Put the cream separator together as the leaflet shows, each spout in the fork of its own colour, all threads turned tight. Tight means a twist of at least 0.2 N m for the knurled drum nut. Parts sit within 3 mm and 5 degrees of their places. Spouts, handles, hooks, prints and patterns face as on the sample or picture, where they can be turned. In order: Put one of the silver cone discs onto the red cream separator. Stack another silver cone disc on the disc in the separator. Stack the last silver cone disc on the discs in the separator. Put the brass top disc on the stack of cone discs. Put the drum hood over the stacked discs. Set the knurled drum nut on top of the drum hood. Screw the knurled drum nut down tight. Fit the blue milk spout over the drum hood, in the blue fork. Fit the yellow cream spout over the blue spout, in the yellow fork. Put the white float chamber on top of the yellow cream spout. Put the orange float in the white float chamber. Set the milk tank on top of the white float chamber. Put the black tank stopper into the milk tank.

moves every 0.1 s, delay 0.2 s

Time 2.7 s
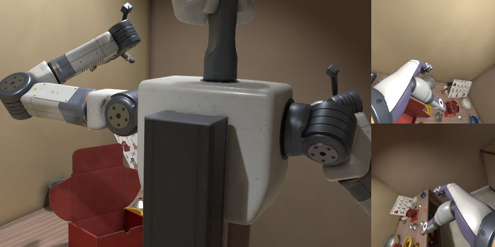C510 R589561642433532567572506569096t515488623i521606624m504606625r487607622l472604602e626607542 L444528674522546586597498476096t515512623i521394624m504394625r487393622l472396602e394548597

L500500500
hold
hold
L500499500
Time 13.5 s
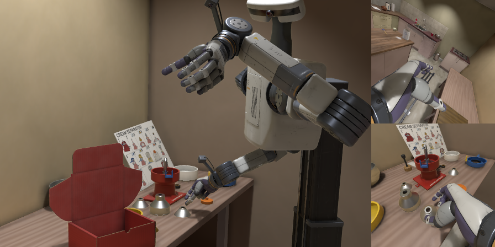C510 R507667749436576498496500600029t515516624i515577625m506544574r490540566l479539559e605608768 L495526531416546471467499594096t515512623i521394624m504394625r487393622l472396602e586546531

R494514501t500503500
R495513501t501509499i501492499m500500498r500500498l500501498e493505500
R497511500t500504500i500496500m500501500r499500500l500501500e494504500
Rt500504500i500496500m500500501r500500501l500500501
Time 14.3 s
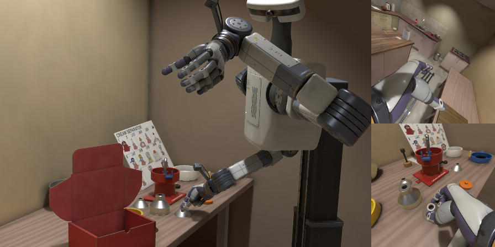C510 R503674750436577497496501600014t515527624i515568625m506543574r490540566l479539560e601611766 L495526531416546471467499594096t515512623i521394624m504394625r487393622l472396602e586546531

Rt500506499i500494499m500500497r500500497l501500497
hold
R500499500t500506499m500500497r500500497l501500497
R500493500t500507499i501494499m500500497r500500497l500500497
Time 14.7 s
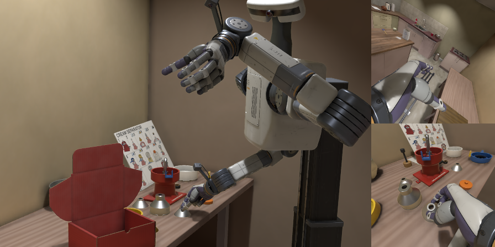C510 R503674750436577497496501600012t515528624i515567625m506543572r490540564l479539557e601611766 L495526531416546471467499594096t515512623i521394624m504394625r487393622l472396602e586546531

R500485500t501508498i501493498m500500497r500500497
R499474501m500500497r500500497l500501498
R498465504501501500500e503493508
R495459512501502500500i501493498m500500497r500501498l500501498e500491513
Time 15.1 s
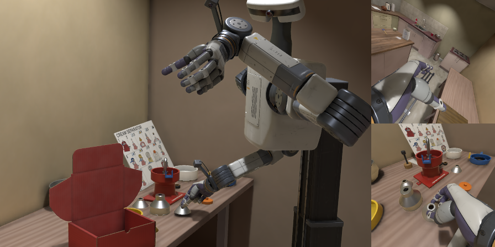C510 R503670750436577497496501600010t515529624i516566625m506543569r490540561l479539555e602610767 L495526531416546471467499594096t515512623i521394624m504394625r487393622l472396602e586546531

R492456521500503500500e498490518
R490456526500503500500e496489520
R488457528500502500500m500501498r500501498l500501499e493489521
R483460530500502500500e488491521
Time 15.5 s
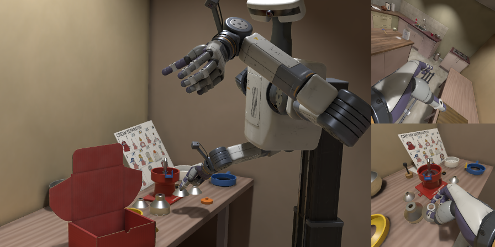C510 R501653756437577499499500600010t515530624i516566625m506544565r490541559l479540553e602607772 L495526531416546471467498594096t515512623i521394624m504394625r487393622l472396602e586546531

R478464531500502501500e483494520
R477468535500502501500r499501499e482492520
R480472539501503500500e486490519
R488477545501503500500e495484517
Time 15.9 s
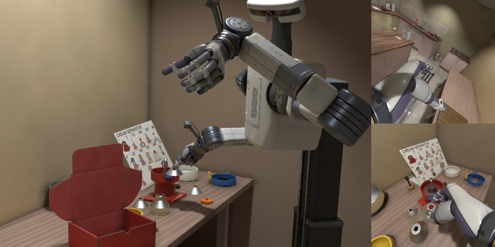C510 R493636769436577501502501600011t515530624i516566625m506545564r490542557l478541552e597603781 L495526531416546471467498594096t515512623i521394624m504394625r487393622l472396602e587546531

R494484548500503500500e504481514
R494493546500503500500t500508498i500492498e503486510
R489498542t500507499e496491509
R489501532501502500500t501508498r500501500e494495507
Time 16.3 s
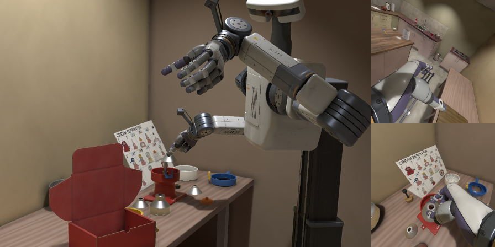C510 R488628787436577503506501600011t515530624i516566625m506545564r490542557l478541552e595597788 L495526531416546471467499594096t515512623i521394624m504394625r487393622l472396602e586546531

R492501521t501510498i502490498
R496501509t501508498i502492499m500501499r500501499l500501499
Rt500507498
Ri501493498
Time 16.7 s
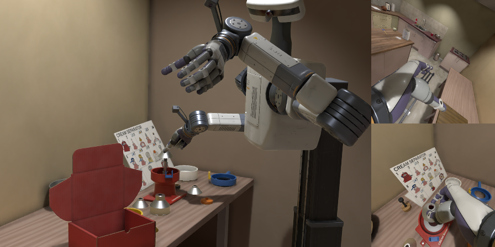C510 R483628799437577505508500600010t515530624i515566625m506545564r490543557l478541552e593594791 L495526531416546471467499594096t515512623i521394624m504394625r487393622l472396602e586546531

hold
R500500500t501507498m500499501r500500501l501499501
R500503500
R501508500499500500500
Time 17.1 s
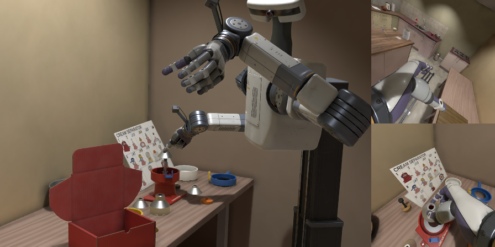C510 R484628799436577505508500600011t514530624i516566625m506545563r490543556l478542551e593594791 L495526531416546471467498594096t515512623i521394624m504394625r487393622l472396602e586546531

R502514499
R502518499e501504496
R500518500e500504497
R500517500e499504497
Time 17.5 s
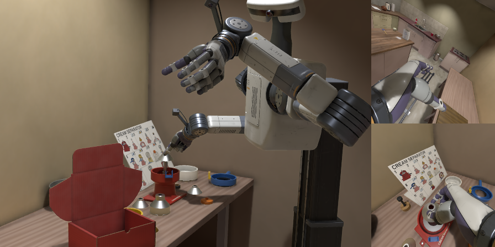C510 R484633799436577505508501600011t515530624i516566625m506544564r490543557l478541552e593595789 L495526531416546471467499594096t515512623i521394624m504394625r487393622l472396602e586546531

R500519500e500505496
R500524499e499507494
R500525500e499508493
R500523500e499508493
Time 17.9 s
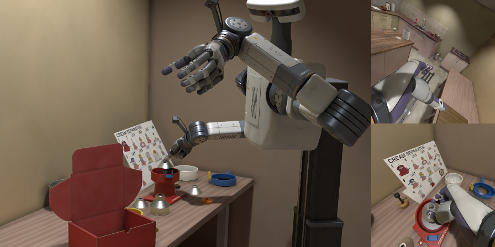C510 R484640799436577505508501600011t515530624i516566625m506544564r490543557l478541552e593597788 L495526531416546471467499594096t515512623i521394624m504394625r487393622l472396602e586546531

R500518500t501504499i500496499e499507495
R500512500t500501500i500499500e499505496
R501507500t500498500i500502500e500502498
R501503500t500496500i500504500
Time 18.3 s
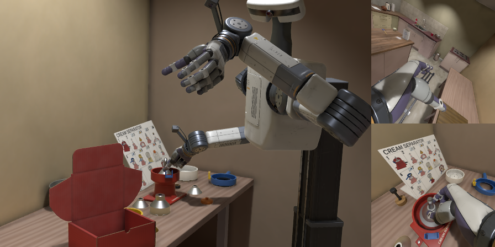C510 R484650799436577505508501600011t515529624i515566625m506544564r490543557l478541552e593600785 L495526531416546471467499594096t515512623i521394624m504394625r487393622l472396602e586546531

Rt500492500i500507500m500499503r500500502l500499502
Rm500499506r500498504l501498503
R501496500i500502500m500499507r500500504l500498505
R505490499m500500506r500498505
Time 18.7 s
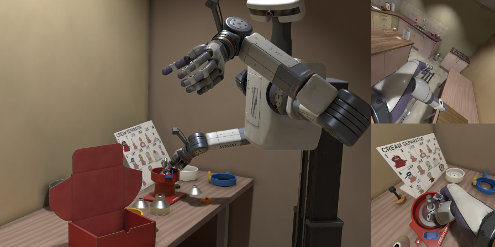C510 R484650799436577505508501600021t514522624i515573625m506543567r490542559l478540554e593601785 L495526531416546471467499594096t515512623i521394624m504394625r487393622l472396602e586546531

R510480498m500500504r500499504l500500503
R514471496m500500503r500498503e514485504
R514466487t501496500i500504500r500500502l501500502e512486504
R511467473r500500502e506494501
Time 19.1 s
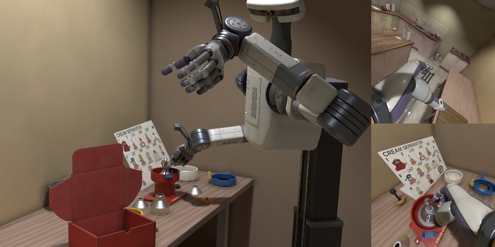C510 R488643798436577505508501600022t514521624i516573625m506543573r490540564l478539558e597597786 L495526531416546471467499594096t515512623i521394624m504394625r487393622l472396602e586546531

R504471463500500499500e495505499
R495474459e480514500
R487484457500500499500t500499500e468522500
R483497455500500499500e461528494
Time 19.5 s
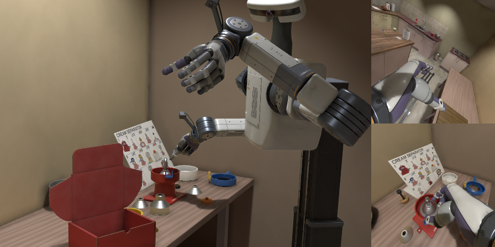C510 R490630785437578505508501600028t515517624i515577625m506543574r490540566l479539559e596598786 L495526531416546471467498594096t515512623i521394624m504394625r487393622l472396602e587546531

R479511458500499499500e460530488
R475523466500499499500e464529483
R472533478499499499500e470525482
R471540492e478517486
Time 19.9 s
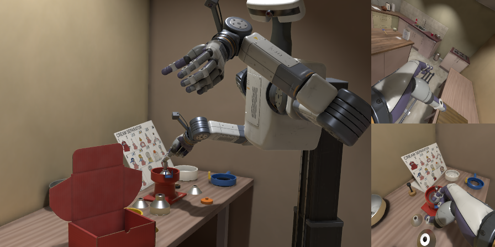C510 R482633768438578505508500600028t515517624i515577625m506543574r490540566l479539559e580610782 L495526531416546471467499594096t515512623i521394624m504394625r487393622l472396602e587546531

R473544502499500499500e482512489
R474545507500500499500e484509491
R476543509500499499500
R478541509500499499500
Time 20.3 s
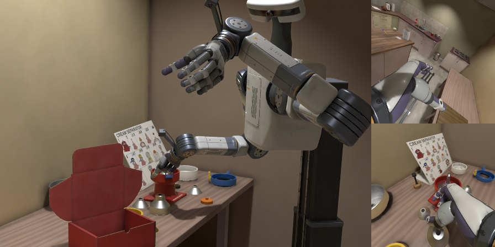C510 R472648766439579504508501600028t515517624i515577625m506543574r490540566l479539559e573615777 L495526531416546471467499594096t515512623i521394624m504394625r487393622l472396602e586546531

R482533507
R487523505
R493513503
Re496499502
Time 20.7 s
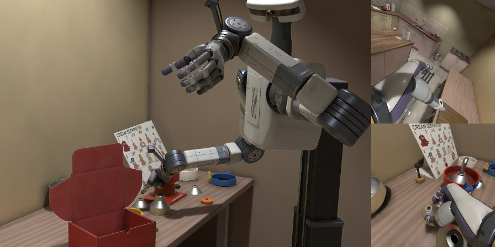C510 R463664769440580504507500600028t515517624i515577625m506543574r490540566l479539559e567619773 L495526531416546471467499594096t515512623i521394624m504394625r487393622l472396602e586546531

R500501501
hold
hold
R499505504500500499500t500505500i500496500
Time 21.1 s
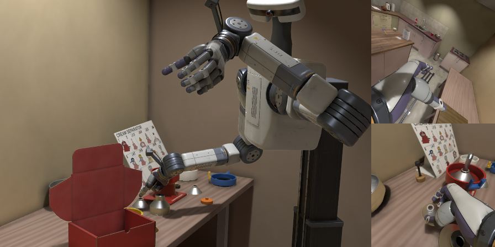C510 R462666769440580504507500600028t515517624i515577625m506543574r490540566l479539559e565619772 L495526531416546471467499594096t515512623i521394624m504394625r487393622l472396602e586546531

R498510507
R497513507t500501500i500499500
R498514506t500504500i500496500r500500499
R498513503r500499500
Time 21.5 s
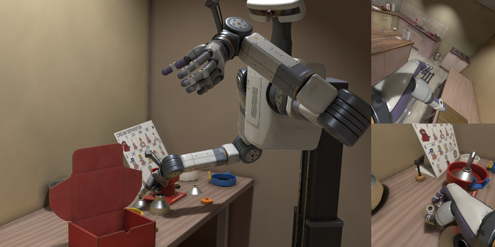C510 R461669771441580504507500600023t515520624i516573625m506543574r490540566l479539559e565619772 L495526531416546471467498594096t515512623i521394624m504394625r487393622l472396602e586546531

R498510501r500499500
R498506500t500504500i500496500r500500501
Rt500504500i500496500
Ri499496500
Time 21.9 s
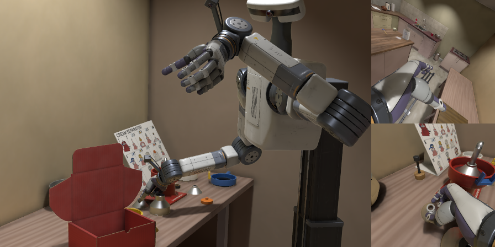C510 R460674772441580504507500600018t515523624i516570625m506543574r490540566l479539559e564620771 L495526531416546471467498594096t515512623i521394624m504394625r487393622l472396602e586546531

Rt499504500i499496500
Rt500504500i500495500
Rt500503499i501496499r500500499
Rt500506498i501493498m500500498r500500497l500500498
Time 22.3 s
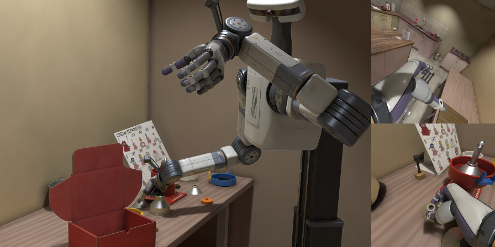C510 R460674772441580504507500600013t515527625i515566626m506543574r490540567l479539559e564620771 L495526531416546471467499594096t515512623i521394624m504394625r487393622l472396602e586546531

R500499500m500500497
R500493500t500508498i500493498m500500497r500500497l501500497
R500485500m500500497r500500497
R500473500500502500500t501508499m500500497r500500497l501501498e498496507
R499463500500504500500i501493499m500500497r500500497l500500498e496496507
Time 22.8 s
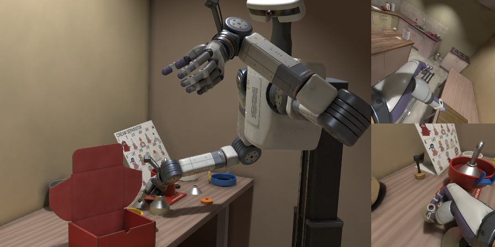C510 R460673772441580504507500600011t515528624i515565625m506543571r490540564l479539557e564620771 L495526531416546471467499594096t515512623i521394624m504394625r487393622l472396602e586546531

R499453500500505500500m500500497r500500497l500500498e493496506
R499449499500506500500t501509498i501491498m500500497l500500498e490498504
R499446499500506500500t501510497i501489497m500500497r500501497l500501498e486498503
R499446500500506500500t501512496i502488496m500500497e483498502
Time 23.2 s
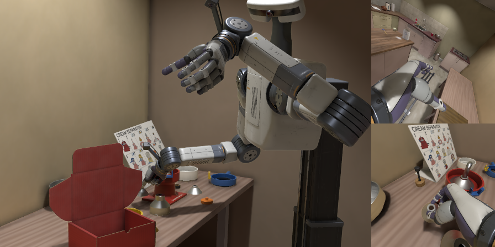C510 R460659772441580507512500599010t515529624i515565625m507543568r490540560l479539554e563618774 L495526531416546471467499594096t515512623i521394624m504394625r487393622l472396602e586546531

R500446501500506500500t501514496i502486495m500501498l500501499e480498502
R503449504500507499500t502515496i503485495m500501498r500501499l500501499e480497503
R514464516500507499500t502516495i503485495m500501499l500501499e497494508
R526480529501507500500m500501499r499501499l500501499e518492513
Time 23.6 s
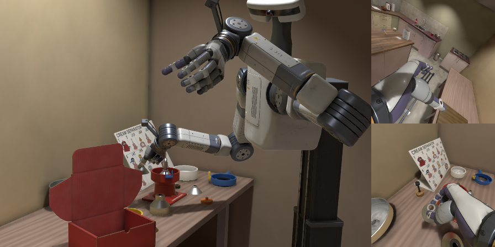C510 R460633773442580512521500598010t515529624i515564625m507544564r490541557l478541552e554617775 L495526531416546471467499594096t515512623i521394624m504394625r487393622l472396602e586546531

R534496536501507500500r499501499e535491514
R536502538500507500500t502511497i501490497e541490511
R535505537500506500500t501506499i500494499r500501499e541490507
R531505533500505500500r500501500e538491504
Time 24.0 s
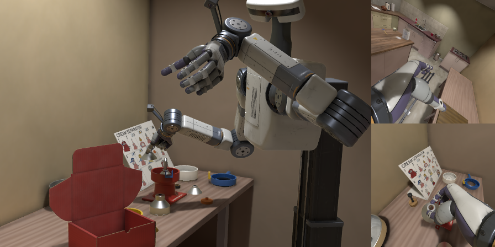C510 R469626783444581518530500595010t515530624i516564625m507545563r490542556l478542551e561614779 L495526531416546471467498594096t515512623i521394624m504394625r487393622l472396602e586546531

R523504525500504500500i500493498e528493502
R515502517501503500500m500500501e517495501
R507502508e507498500
R502501502500501500500e502499500
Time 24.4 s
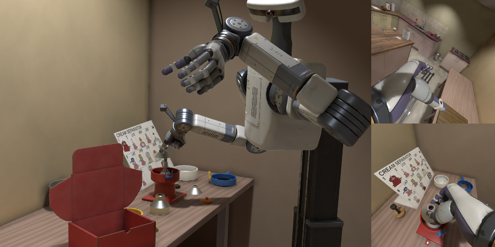C510 R482627797445581521537500593011t515529624i515565626m507545563r490543556l478542551e577610782 L495526531416546471467498594096t515512623i521394624m504394625r487393622l472396602e586546531

R500500500e499500500
hold
hold
R500507500
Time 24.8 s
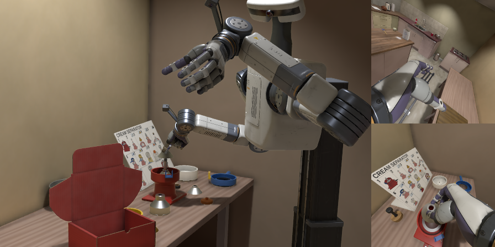C510 R484628799445581523538500592011t515529624i515564625m507545563r490543556l478542551e579610782 L495526531416546471467499594096t515512623i521394624m504394625r487393622l472396602e586546531

R500515500
R501519500
R501520500
R500521500e505501496
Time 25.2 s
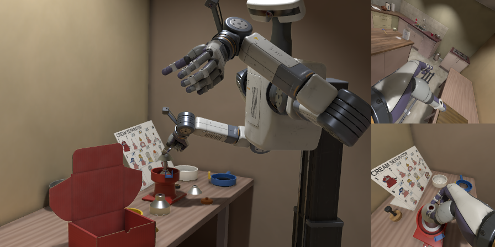C510 R484633799445581523538500592011t515529624i515564625m507545563r490543556l478542551e580611780 L495526531416546471467499594096t515512623i521394624m504394625r487393622l472396602e586546531

R500523500e504501496
R500524500500500501500e504502495
R501525499t501505499i501495499e504504494
R500519500t500502500i500498500
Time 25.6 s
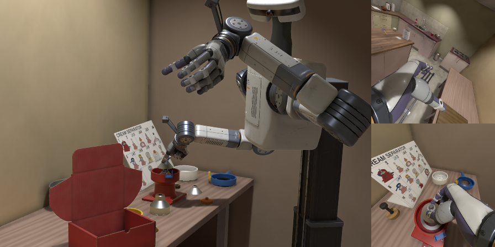C510 R484641799445581523538500592011t515529624i515564625m507545563r490543556l478542551e581611779 L495526531416546471467499594096t515512623i521394624m504394625r487393622l472396602e586546531

R500512500t500499500i500501500
R500505500t500497500i500503500
Rt500495500i500505500
Rt500493500i500507500m500499505r500499502l501498502
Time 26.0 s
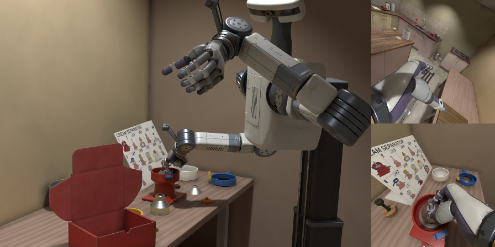C510 R484648799445580522538501592013t515527625i515566625m507545564r490543556l478542551e582613777 L495526531416546471467499594096t515512623i521394624m504394625r487393622l472396602e586546531

R500499500m500500506r500498506l501497503
R503493499t500497500m500500506r500499504l500498505
R506485498m500499505l500499504
R512475497m499499504r500500502e510492505
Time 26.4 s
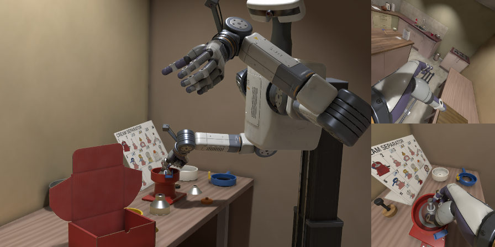C510 R484648799445580522538501592023t515521624i515572625m507545569r490541560l479539554e582613777 L495526531416546471467499594096t515512623i521394624m504394625r487393622l472396602e586546531

R518470499500499500500t500496500i500504500m499499503l501500502e517488507
R528473509501497502500m500500502r500500502e533480506
R536483520501495503500r500500502l501500502e549472501
R539501526502493504500r500500502e556468493
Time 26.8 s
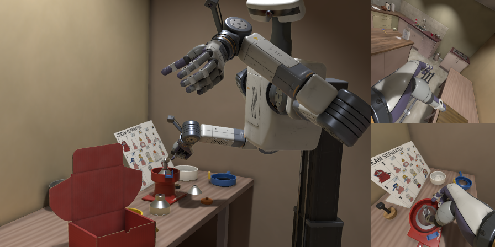C510 R490637799444580522537501593026t515519624i515575625m506543573r490541563l479539557e587610778 L495526531416546471467499594096t515512623i521394624m504394625r487393622l472396602e586546531

R538517527502493504500r500500502e553472483
R536530526502493504500l500500501e546485469
R532534524502493505500r500499501e535498460
R529540521501493505500r500499501e524505460
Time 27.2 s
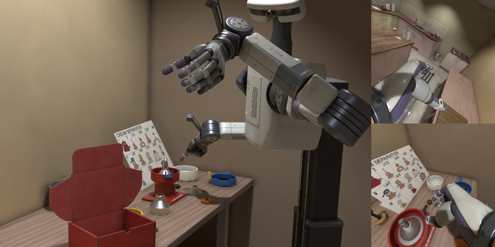C510 R505639810438576518528500596029t515517624i515577625m506544574r490541565l479539559e608598776 L495526531416546471467498594096t515512623i521394624m504394625r487393622l472396602e586546531

R526543519501493505500e514506470
R522543516501494504500e506507479
R518541513501494504500e500509484
R512531508501496503500e497509488
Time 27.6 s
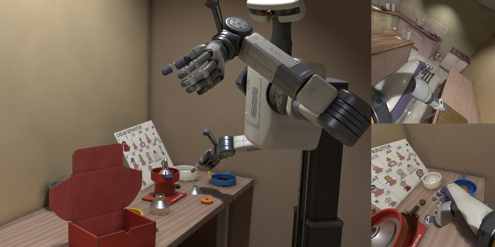C510 R516655818431572512518500598029t515517624i515577625m506544574r490540566l479539560e619598762 L495526531416546471467498594096t515512623i521394624m504394625r487393622l472396602e586546531

R507520505501497502500e497508492
R503510502
hold
hold
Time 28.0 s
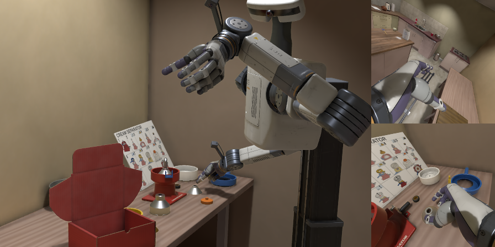C510 R521667822428569509512500599029t515517624i515577625m506544574r490540566l479539560e619602757 L495526531416546471467499594096t515512623i521394624m504394625r487393622l472396602e586546531

hold
R496505501t500502500i500498500
R493509502t500508499i500493499m500500499r500500499l500501499
R491512502499500499500t500502500i500498500m499500500r500500501l500501500
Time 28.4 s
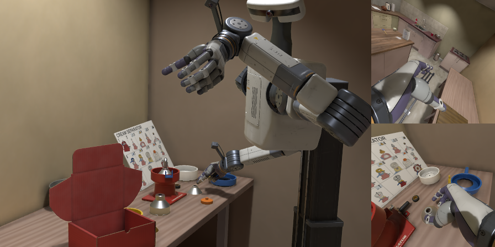C510 R521667822428569509512500599029t515517624i515577625m506544574r490540566l479539560e619602757 L495526531416546471467499594096t515512623i521394624m504394625r487393622l472396602e586546531

R493513502t500507499i500493499m500500499r500500499l500500499
R495512501t500503500i500497500m500500501r500500501l500500501
R497511500i500496500
R498506499t500502501i500497501
